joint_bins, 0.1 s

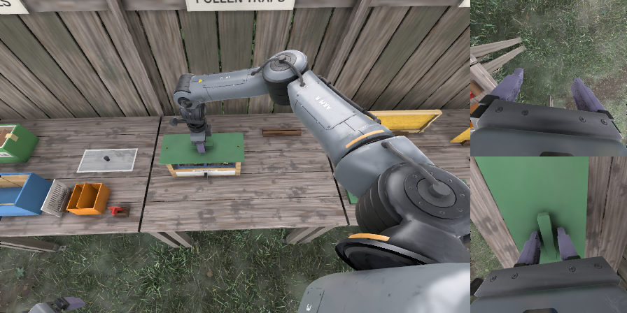R joints 82 45 -106 66 -68 3 -100, 557 -401 176, 0 0 -100, 54 -84 0, 36. L joints 26 -7 21 80 -50 -110 32, 546 262 173, 0 0 -100, 0 100 0, 94. Torso joints 612. Head -59 59. Camera 195 -58 889, 26 -44 -86, -86 -51 0

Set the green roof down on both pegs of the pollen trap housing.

129 129 128 129 127 128 128 96 128 128 128 128 128 128 128 255 128 128 128
